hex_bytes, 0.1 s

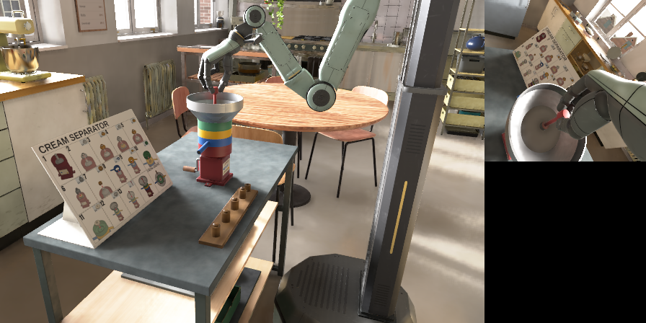R -83 255 1282, -5 100 4, -96 -3 -27, 12, tips 19 40 148, 31 70 150, 8 72 150, -13 51 67. Base. Camera 599, 1 38 93, 100 -3 0

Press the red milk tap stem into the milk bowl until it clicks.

800800800800800800E0D7FD7F27F7800800800800800800800800800800800800
